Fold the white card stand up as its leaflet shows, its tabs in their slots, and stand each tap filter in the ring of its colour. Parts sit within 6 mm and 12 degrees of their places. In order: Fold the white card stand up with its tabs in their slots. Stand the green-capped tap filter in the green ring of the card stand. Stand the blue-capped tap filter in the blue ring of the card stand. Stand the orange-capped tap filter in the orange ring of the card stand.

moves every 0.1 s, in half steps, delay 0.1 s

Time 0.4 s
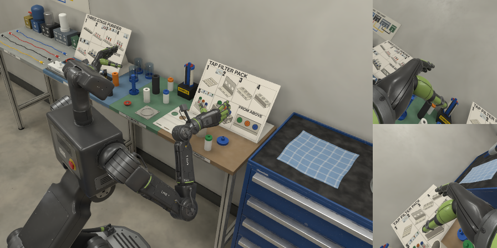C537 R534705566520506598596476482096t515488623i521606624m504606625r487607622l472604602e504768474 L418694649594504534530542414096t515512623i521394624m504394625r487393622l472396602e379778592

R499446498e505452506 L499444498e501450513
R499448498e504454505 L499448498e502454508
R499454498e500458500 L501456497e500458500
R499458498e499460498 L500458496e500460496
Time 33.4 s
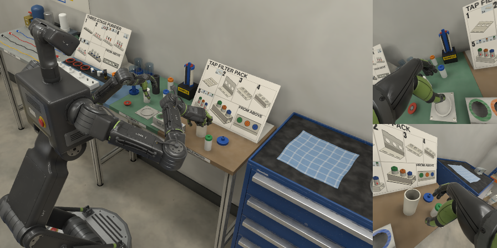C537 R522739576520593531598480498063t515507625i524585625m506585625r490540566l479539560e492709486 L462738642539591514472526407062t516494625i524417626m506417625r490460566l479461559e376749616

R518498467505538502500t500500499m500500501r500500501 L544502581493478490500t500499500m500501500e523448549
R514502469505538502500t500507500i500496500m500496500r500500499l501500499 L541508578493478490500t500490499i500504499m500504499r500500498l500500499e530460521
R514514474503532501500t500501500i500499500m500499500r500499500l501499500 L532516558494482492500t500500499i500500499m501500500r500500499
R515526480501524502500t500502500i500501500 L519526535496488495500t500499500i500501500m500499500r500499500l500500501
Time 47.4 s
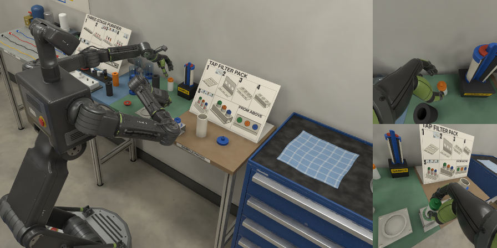C537 R474742617500593537599494515026t516524624i524564625m506566625r490543556l478542551e485719531 L480741701541591491471504404056t516489624i524418625m506418625r490459566l479461560e383698648

hold
R500498500
hold
hold
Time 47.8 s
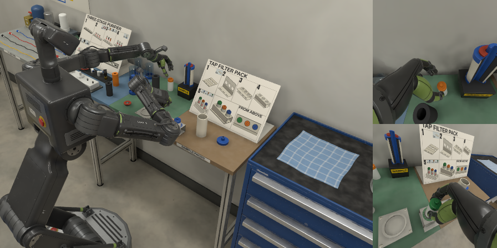C537 R474742617500593537599494514026t516524624i524564625m506566625r490543556l478542551e485719531 L480741701541591492472504404056t516489624i524418625m506418625r490459566l479461560e383699648

hold
L497496495
R500498496 L499496494
L497498495
hold
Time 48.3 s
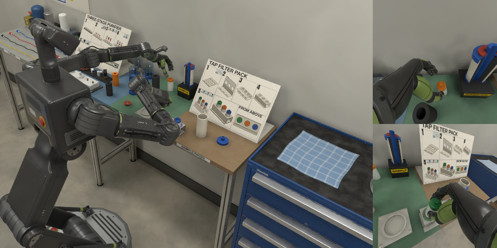C537 R474742617500593537599494514026t516524624i524564625m506566625r490543556l478542551e485719531 L480741701541591492472504404056t516489624i524418625m506418625r490459566l479461560e383699648

hold
hold
R502506499499500503500 L501510497t499495500i500505500m500505500
R505514502498500505500 L504524498
R507518501500500504500 L507540497t500495500i500505500m500505500
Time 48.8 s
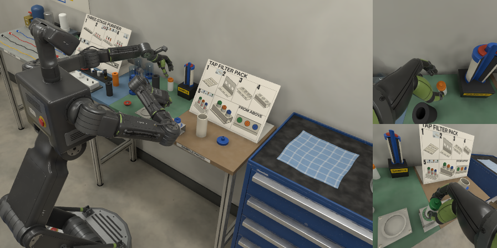C537 R475743617499593537599495514026t516524624i524564625m506566625r490543556l478542551e485720530 L480742701541591492472504404055t515488624i524419625m506419625r490459566l479461560e383699648

R504518498 L507546497501500502500t500496500i500505500m500505500
R496518497500500496500 L506540495t500496500m500505500
R490514498499500489500 L504530494t500496500i500504500m500505500
R491506500500500491500 L500516496t500496500i500504500m500505500
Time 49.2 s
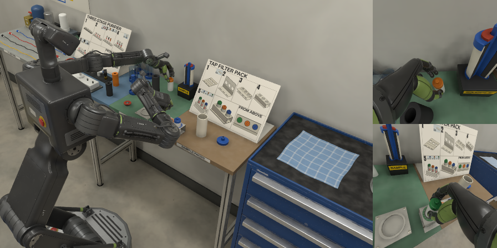C537 R476747617498593537599496514026t516524624i524564625m506566625r490543556l478542551e485722529 L482751700540591492472504404042t515482624i524426625m506426625r490459566l479461560e388703644

R496500500 Lt500496500i500504500m500505500
Lt500496500i500504500m500505500
Lt500496500i500504500m500505500
Lt500495500i500504500m500505500
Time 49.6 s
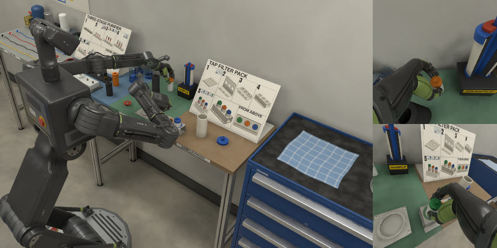C537 R475748617502593537599492514026t516524624i524564625m506566625r490543556l478542551e484722530 L483754700541591492472504404032t515478624i524430625m506431625r490459566l479461560e389704642

Lt500501500i500504501m500500499
Li500504500
Lt500494499i500501500m500504499
Lt501486497i499502498m500507498r500500498l500500498
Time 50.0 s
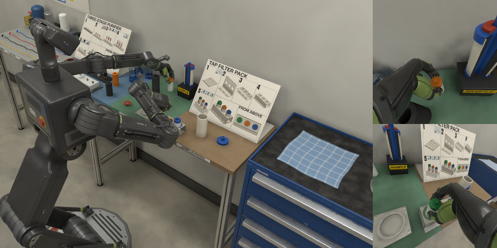C537 R475748617502593537599492514026t516524624i524564625m506566625r490543556l478542551e484722530 L483754700541591492472504404031t515479625i524434626m506432625r490459566l479461560e389704642

Lt501483496i499503498m500508498r500500497
Lt501486497i499505499l501500497
Li499505499r500500497
R496502497 Lr500500497l501500498
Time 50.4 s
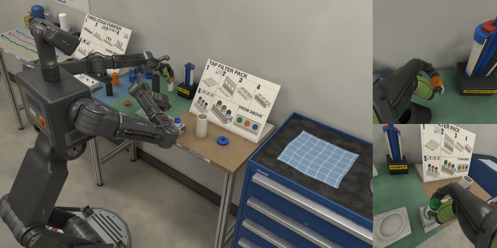C537 R475748617502593537599492514026t516524624i524564625m506566625r490543556l478542551e484722530 L483754700540591492472504404027t516476624i524433625m506433625r490459564l479461557e389704642

R495520498499500494500 Ll500500498
R492538497499500489500 Lt500487497r500500497l500500498
R493534499
R496520500501500497500 Lr500500497l500499498
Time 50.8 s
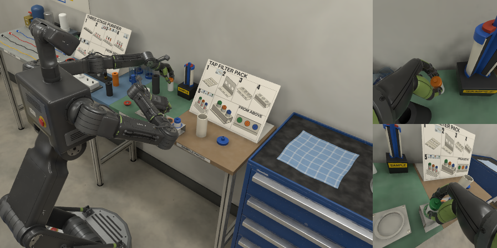C537 R474753617506593536598488514026t516524624i524564625m506566625r490543556l478542551e483724530 L483754700540591492472504404027t516476624i523434625m506433625r490459561l479460555e389704642

hold
hold
Lm500508497r500499498l500499498
hold
R499498498t501514497i499494498m500494498 L496492495
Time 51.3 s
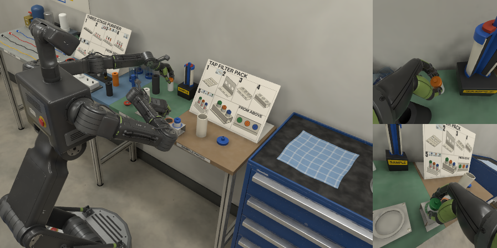C537 R474756617507593537598487514026t516524624i524564625m506566625r490543556l478542551e482726529 L483754700540591492472504404027t515476624i523434625m506433625r490459558l479459553e389704642

Rt500505499i499498499m500498499 L497468493r499499499l500499499
R499494498t500499500i500501500m500501500 L497440488
R499470498t500497500i500503500m500503500e507482506 L497416475497500499500
R500442496t500495500i500505500m500505500e511470510 L498410459
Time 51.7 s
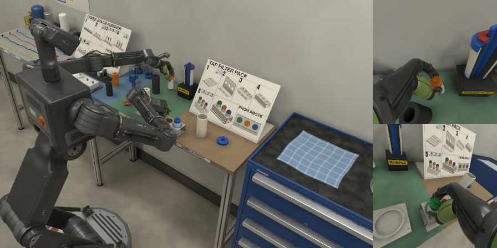C537 R474756617507593537598487514028t515523624i524565625m506567625r490543556l478542551e482726529 L483748699541591492472504404027t515476624i523434625m506433625r490458556l478458551e387701645

R508422485500504500500t500486500i500518500m500516500r500498504l500498504e516466506 L500432429496502502500t500486497m499509497r500499499
R521418468500508500500t500490500i500515500m500513500l500499503e520466495 L501466402t500485497i500506499m499510497
R538442445499516498500m500509500r500498507l501498506e522476472 L502488391496502502500t500483496i499506498m499510496
R555474424499524498500t500499500e522490448 L502494386496502500500t501482495i499507498m500511496
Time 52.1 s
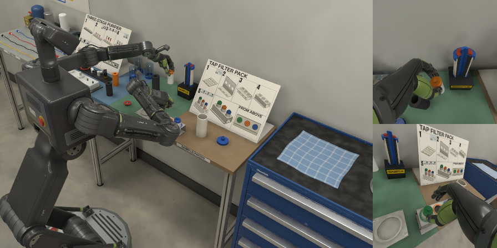C537 R476741614508593537599487511053t515512625i524579625m506580625r490542559l478540553e486719530 L483734685540591490471502404027t515476624i524434625m506433625r490457556l478458551e381697650

R561490414500526500500r500500502l500500503e522496433 L502498386496502500500i499506498e502502499
R561494412500526500500r500500502l500500502e518494430 L503500388495502503500
R561494412500528500500r500500502l500500502e515492429 L502498386
R561494414498528501500 L502498386496502502500
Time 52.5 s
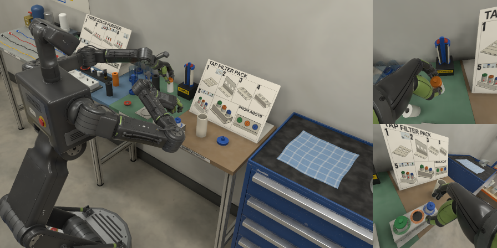C537 R489737597515593535599487493056t515511625i524582625m507582625r490541563l478540557e490717516 L484734661540591487470499404027t515476624i524434625m506433625r490457556l478458551e380698650

R561492414498526501500r500500502 L502500386496504502500
R560492415500526500500 L502498391495502503500
R559492413499528498500r500499501e503480426 L500498387495502503500t500485497i499505499m500510497
R560492415499528498500e500476429 L501498389496502500500t500487497i500504499m500509497
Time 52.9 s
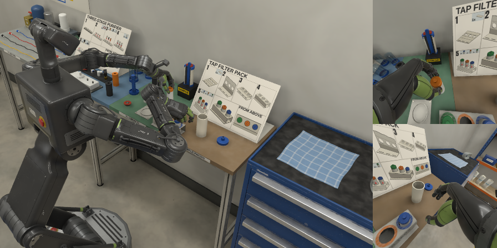C537 R503736578521593531596488474056t515511625i524582625m507582625r490541565l478539559e492715500 L484734637538591484469497405027t515476624i524434625m506433625r490457556l478458551e385700646

R561492414500526500500e496476429 L500502392496502500500t500488497
R557494418500526500500e494476435 L500510401496502502500
R548492432499522498500 L499520432i499503499
R537492447497518499500 L498528463498502501500
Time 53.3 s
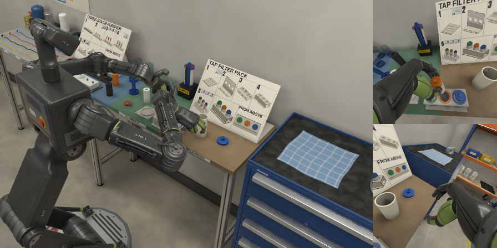C537 R517735559527593527588488455056t515511625i524582625m507582625r490540566l478539559e491709484 L485735614538591481468494405027t515476624i524434625m506433626r490457556l478458551e394701639

R520496473 L496522486
hold
hold
R496496500
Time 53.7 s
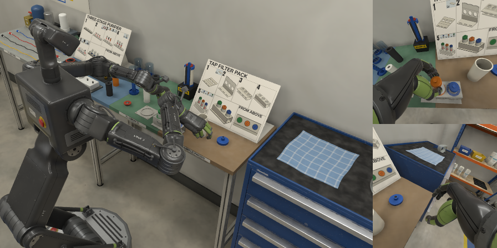C537 R523735552529593523584487448056t515511625i524582625m507582625r490540566l478539559e490707479 L485740609537591480467493406027t515476624i524434625m506433626r490457556l478458551e395704637

hold
hold
hold
L497498504
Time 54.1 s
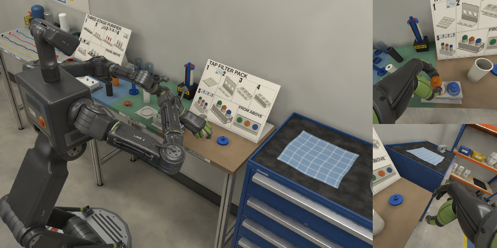C537 R523735551529593523584487448056t515511625i524582625m507582625r490540566l478539559e490707479 L485739609537591480467493406027t515476624i524434625m506433626r490457556l478458551e395704637

R495498503
hold
hold
R497496499
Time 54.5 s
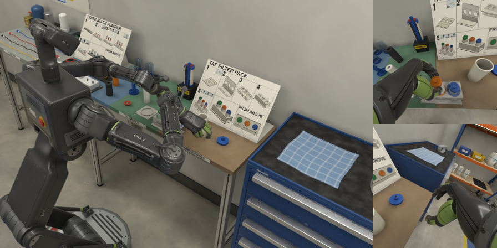C537 R522735552529593523584487448056t515511625i524582625m507582625r490540566l478539559e490707479 L485740609537591480467493406027t515476624i524434625m506433626r490457556l478458551e395704637

L496498502501500502500
L498502505503500507500e512488492
L501504506504500509500e512486492
L499506503
L496510502
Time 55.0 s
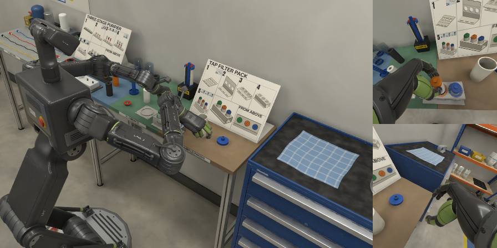C537 R522734552529593523584487448056t515511625i524582625m507582625r490540566l478539559e490707479 L485741610533593482468493406027t515476624i524434625m506433626r490457556l478458551e396702636

L497514504
L496518502503500501500
L496518495508500498500
L496510491510500498500
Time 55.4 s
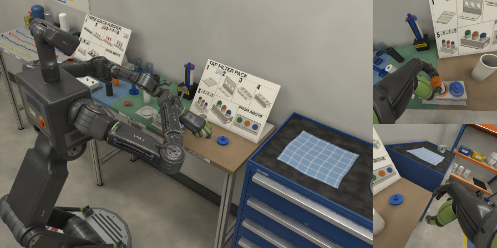C537 R522734552529593523584487448056t515511625i524582625m507582625r490540566l478539559e490707479 L485745610532593484468495406027t515476624i524434625m506433626r490457556l478458551e396704636

hold
L497498499
hold
hold
L496498500
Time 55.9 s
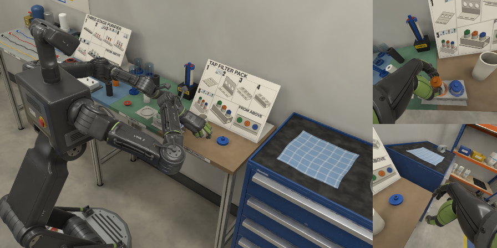C537 R522734552529593523584487448056t515511625i524582625m507582625r490540566l478539559e490707479 L485746610533593487468498405027t515476624i524434625m506433626r490457556l478458551e397705635

L497502499502500499500
L496520495505500497500
L494536492509500496500
L495534494
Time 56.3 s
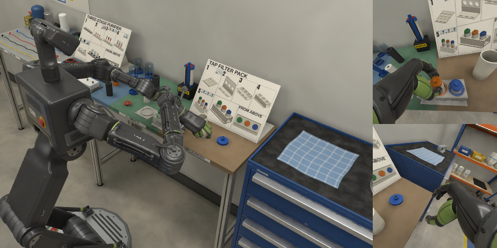C537 R522734552529593523584487448056t515511625i524582625m507582625r490540566l478539559e490707479 L485749609534593489468501405027t515476624i524434625m506433626r490457556l478458551e397706635

L496518497504500498500
L497508499
hold
hold
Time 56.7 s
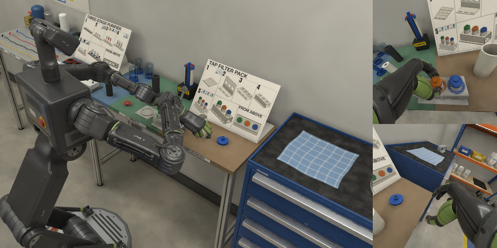C537 R522734552529593523584487448056t515511625i524582625m507582625r490540566l478539559e490707479 L485753608535593492468504405027t515476624i524434625m506433626r490457556l478458551e397709633

hold
Lt500494499i500501500m500505498
Lt501500500i500501500m500501500
Lt500502500i500498500m500498500
Lt500504500i500496500m500496500
Lt500510500i500488500m500487500r500501502l500501501
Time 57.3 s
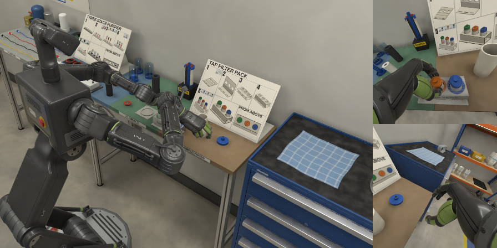C537 R522734552529593523584487448056t515511625i524582625m507582625r490540566l478539559e490707479 L485753608535593492468504405031t515478624i524433625m506432626r490457556l478458551e397709633

Lt500512499i500486500m500485499r500503503l501503503
Lt500508500m500489500r500502506l500501504
Li500495500m500496500r500501504l501502505
Lr500500503l500501506
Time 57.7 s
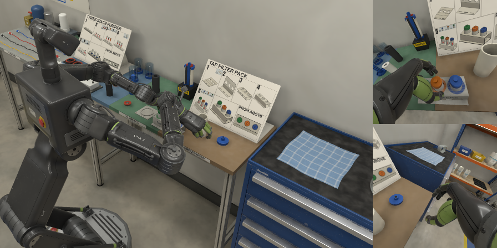C537 R522734552529593523584487448056t515511625i524582625m507582625r490540566l478539559e490707479 L485753609535593492468504405056t515489624i524419625m506418625r490460560l478460554e397709633

Lt500499500r500499504
L496484500l500500502
L496460500r500500502l501500501e506474504
L487438501r500500502
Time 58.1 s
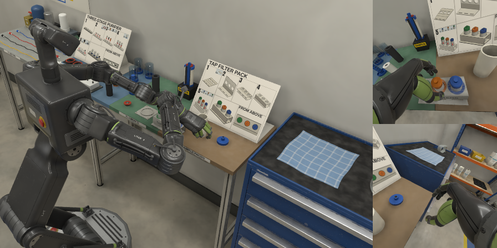C537 R522734552529593523584487448056t515511625i524582625m507582625r490540566l478539559e490707479 L485751609535593492468504405055t515489624i524418625m506418626r490459564l478461559e397709633

L471424500
L445434499r500500501
L419458500498498501500
L402480499e458496537
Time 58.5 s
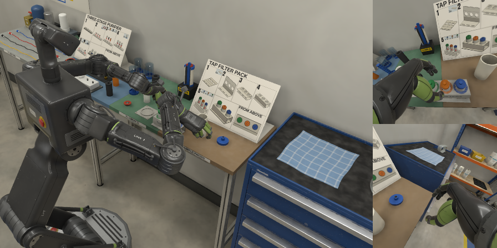C537 R522734552529593523585487448056t515511625i524582625m507582625r490540566l478539559e490707479 L477737609535593492468504405055t515488624i524418625m506418626r490459566l479461559e395702638

L400488498500498500500e455498536
L409490498500498500500e460488532
L424492498e470470525
L449492499501498502500e481464520
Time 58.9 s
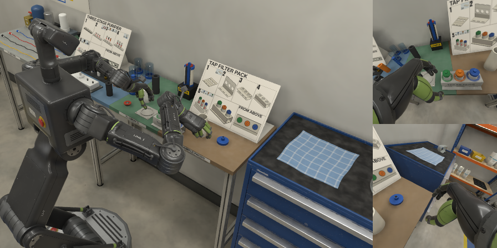C537 R522734552529593523585487448056t515511625i524582625m507582625r490540566l478539559e490707479 L457735608536593492469504405055t515488624i524418625m506418626r490459566l479461559e385701646

L476496500e494478507
hold
hold
hold
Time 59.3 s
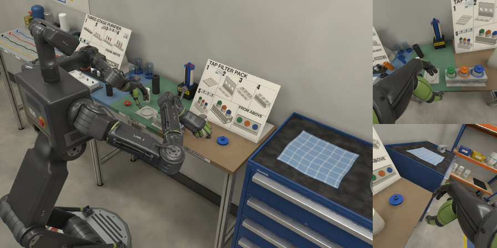C537 R522734552529593523584487448056t515511625i524582625m507582625r490540566l478539559e490707479 L452734608535593493470504405055t515488624i524418625m506418626r490459566l479461559e382696649

hold
hold
hold
hold
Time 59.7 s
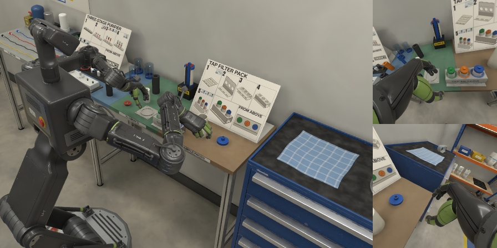C537 R522734552529593523584487448056t515511625i524582625m507582625r490540566l478539559e490707479 L452734608535593493470504405055t515488624i524418625m506418626r490459566l479461559e382696649

hold
hold
hold
hold
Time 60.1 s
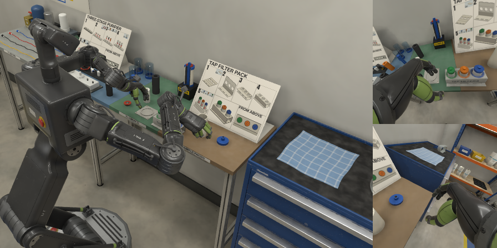C537 R522734552529593523584487448056t515511625i524582625m507582625r490540566l478539559e490707479 L452734608535593493470504405055t515488624i524418625m506418626r490459566l479461559e382696649

done
